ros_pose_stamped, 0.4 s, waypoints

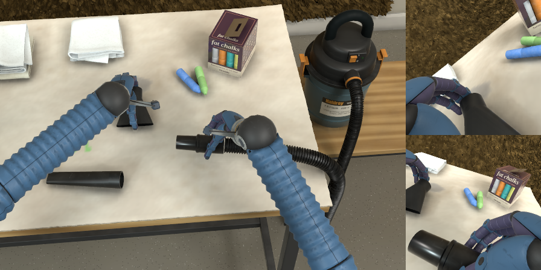R 861 -386 76, 9 45 -89, 98 -20 0, 44, tips 14 15 146, 22 75 143, 6 75 142, -11 74 139. L 1037 -199 35, 17 -14 -98, -99 0 -17, 99, tips 15 12 142, 23 -103 142, 6 -100 142, -11 -102 138. Camera -174 -248 1420, 62 -7 -78, -10 -100 1
right_pose: {position: {x: 0.8613, y: -0.3864, z: 0.0758}, orientation: {x: -0.752, y: -0.616, z: -0.181, w: 0.149}}
right_gripper: {position: 0.0443}
right_thumb: {thumb_x: 0.0144, thumb_y: 0.0152, thumb_z: 0.1458}
right_index: {index_x: 0.0224, index_y: 0.0746, index_z: 0.1428}
right_middle: {middle_x: 0.0055, middle_y: 0.0745, middle_z: 0.1425}
right_ring: {ring_x: -0.0108, ring_y: 0.0740, ring_z: 0.1389}
left_pose: {position: {x: 1.0369, y: -0.1992, z: 0.0352}, orientation: {x: -0.697, y: 0.709, z: -0.110, w: 0.011}}
left_gripper: {position: 0.0986}
left_thumb: {thumb_x: 0.0146, thumb_y: 0.0120, thumb_z: 0.1425}
left_index: {index_x: 0.0233, index_y: -0.1030, index_z: 0.1421}
left_middle: {middle_x: 0.0063, middle_y: -0.1003, middle_z: 0.1423}
left_ring: {ring_x: -0.0105, ring_y: -0.1023, ring_z: 0.1376}

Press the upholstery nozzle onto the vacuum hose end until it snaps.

right_pose: {position: {x: 0.8614, y: -0.3863, z: 0.0760}, orientation: {x: -0.752, y: -0.617, z: -0.180, w: 0.148}}
right_gripper: {position: 0.0292}
right_thumb: {thumb_x: 0.0161, thumb_y: 0.0489, thumb_z: 0.1444}
right_index: {index_x: 0.0205, index_y: 0.0502, index_z: 0.1357}
right_middle: {middle_x: 0.0057, middle_y: 0.0622, middle_z: 0.1383}
right_ring: {ring_x: -0.0095, ring_y: 0.0662, ring_z: 0.1369}
left_pose: {position: {x: 1.0374, y: -0.1988, z: 0.0546}, orientation: {x: -0.697, y: 0.709, z: -0.111, w: 0.011}}
left_gripper: {position: 0.0819}
left_thumb: {thumb_x: 0.0157, thumb_y: -0.0047, thumb_z: 0.1441}
left_index: {index_x: 0.0223, index_y: -0.0900, index_z: 0.1431}
left_middle: {middle_x: 0.0063, middle_y: -0.0963, middle_z: 0.1423}
left_ring: {ring_x: -0.0107, ring_y: -0.0994, ring_z: 0.1375}
